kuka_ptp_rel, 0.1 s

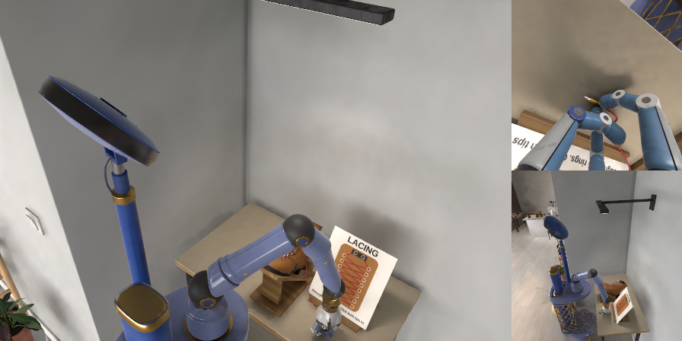R joints 41 48 2 111 -4 21 -127, 385 -273 803, 0 0 -100, 0 100 0, 19, tips 0 27 99, 11 7 133, -11 7 133. Torso joints 582. Base. Camera -517 -618 2174, 65 50 -57, 62 -79 2

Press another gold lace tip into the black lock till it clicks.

GRIP(19.2)
